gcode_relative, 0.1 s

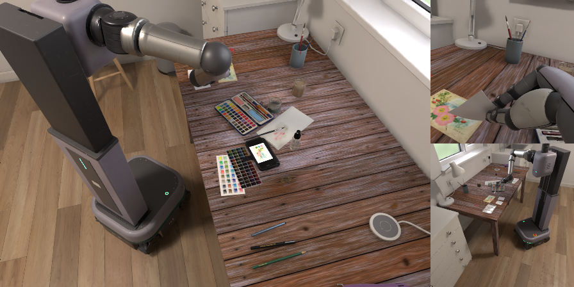R 438 -269 847, 60 39 -70, 69 -70 20, 0, tips 11 33 105, 15 43 106, 5 37 58, -9 35 51. Camera -445 -796 1635, 53 34 -78, 52 -85 -2

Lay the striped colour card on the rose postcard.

G91 G1 X15.7 Y6.6 Z-2.9 A-3.9 B-0.7 C0.5 S0.0
